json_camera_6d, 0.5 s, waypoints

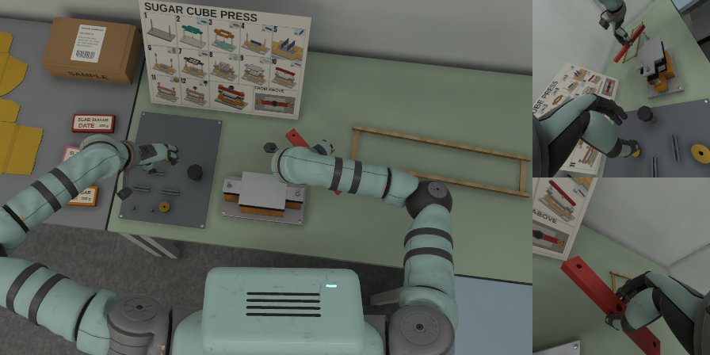R 123 -42 1178, 0 29 96, 77 -61 19, 21, tips 13 21 104, 20 54 105, 5 54 105. L -250 -30 1150, 0 29 96, -84 52 -16, 36, tips 13 -15 104, 20 -64 105, 5 -64 105. Base. Camera 1234, 0 -29 -96
{"right": {"position": [0.123, -0.042, 1.178], "rotation": [-0.637, -0.737, 0.226, 0.771, -0.609, 0.185], "gripper": 0.021, "thumb": [0.013, 0.021, 0.104], "index": [0.020, 0.054, 0.105], "middle": [0.005, 0.054, 0.105]}, "left": {"position": [-0.250, -0.030, 1.150], "rotation": [0.540, 0.805, -0.245, -0.842, 0.515, -0.161], "gripper": 0.036, "thumb": [0.013, -0.015, 0.104], "index": [0.020, -0.064, 0.105], "middle": [0.005, -0.064, 0.105]}, "base": [0.000, 0.000, 0.000]}

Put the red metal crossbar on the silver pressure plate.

{"right": {"position": [0.061, -0.018, 1.141], "rotation": [-0.875, -0.463, 0.140, 0.484, -0.837, 0.256], "gripper": 0.006, "thumb": [0.015, 0.040, 0.098], "index": [0.019, 0.044, 0.102], "middle": [0.004, 0.044, 0.101]}, "left": {"position": [-0.250, -0.030, 1.150], "rotation": [0.540, 0.806, -0.245, -0.842, 0.515, -0.161], "gripper": 0.037, "thumb": [0.013, -0.014, 0.104], "index": [0.020, -0.064, 0.105], "middle": [0.005, -0.064, 0.105]}, "base": [0.000, 0.000, 0.000]}
